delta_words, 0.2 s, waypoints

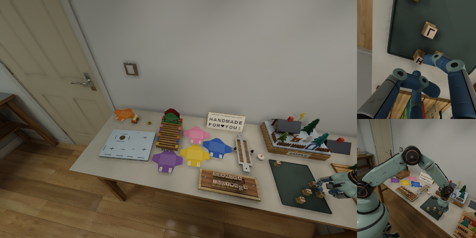R 679 676 207, 0 100 0, 38 0 93, 34, tips 0 29 102, 19 11 147, -20 12 146. Base. Head 11 44. Camera 737, 0 70 71, 100 0 0

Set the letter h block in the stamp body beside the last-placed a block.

R left 2 down 6 near 1 open 1t500500500i500500500m500500500 B500500500
